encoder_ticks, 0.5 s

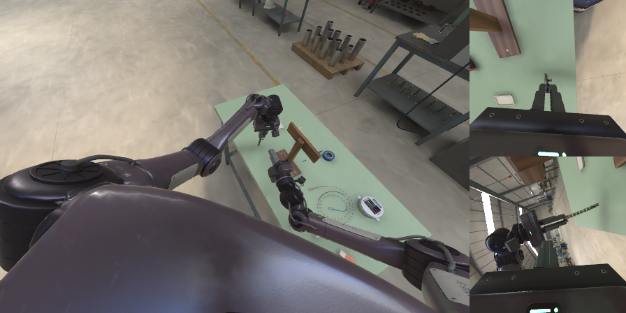R joints 42 32 -109 89 55 -8 -26, 513 22 212, 80 60 -2, -15 17 -97, 0. L joints 43 -3 -15 48 -45 -86 90, 628 96 158, 8 7 -99, -53 85 2, 9. Torso joints 945. Base. Camera 118 25 790, 46 20 -86, 40 -92 0
2530,2412,812,3060,2669,1954,1757,0,2538,2016,1881,2597,1534,1069,3075,9,945,0,0,2048

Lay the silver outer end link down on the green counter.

2535,2514,784,3160,2696,1982,1736,0,2452,2040,1718,2588,1636,1225,3078,0,945,0,0,2048
